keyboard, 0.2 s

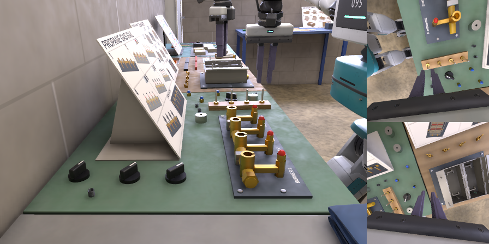R 140 169 1112, 0 100 0, 49 1 87, 19. L 249 220 894, 1 99 12, -100 0 9, 19. Base. Camera 316, -1 37 93, 100 3 0

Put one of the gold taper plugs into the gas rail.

L> a1 f22 w1
